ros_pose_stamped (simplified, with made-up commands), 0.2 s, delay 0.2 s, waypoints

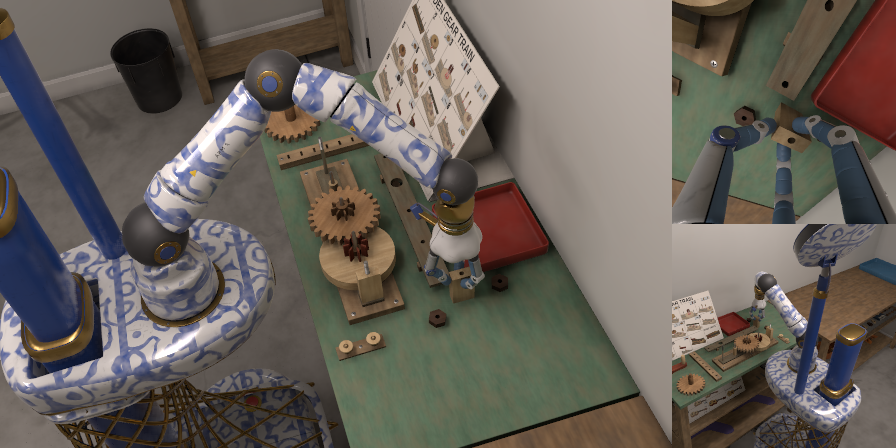R 553 -123 912, 0 0 -100, 100 -1 0, 23, tips 0 -19 147, 17 10 147, -17 10 147. Base. Camera 268 -951 2092, 7 66 -75, 96 -25 -13
pose: {position: {x: 0.5528, y: -0.1233, z: 0.9118}, orientation: {x: -0.711, y: -0.703, z: -0.001, w: 0.001}}
gripper: {position: 0.0226}
thumb: {thumb_x: 0.0000, thumb_y: -0.0186, thumb_z: 0.1472}
index: {index_x: 0.0174, index_y: 0.0098, index_z: 0.1471}
middle: {middle_x: -0.0169, middle_y: 0.0095, middle_z: 0.1470}
base: {forward: 0.0000, left: 0.0000, turn_left: 0.000}

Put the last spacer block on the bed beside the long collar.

pose: {position: {x: 0.5527, y: -0.1231, z: 0.9116}, orientation: {x: -0.715, y: -0.700, z: 0.001, w: -0.002}}
gripper: {position: 0.0039}
thumb: {thumb_x: 0.0000, thumb_y: -0.0104, thumb_z: 0.1429}
index: {index_x: 0.0058, index_y: 0.0033, index_z: 0.1410}
middle: {middle_x: -0.0045, middle_y: 0.0031, middle_z: 0.1410}
base: {forward: 0.0001, left: -0.0003, turn_left: 0.001}
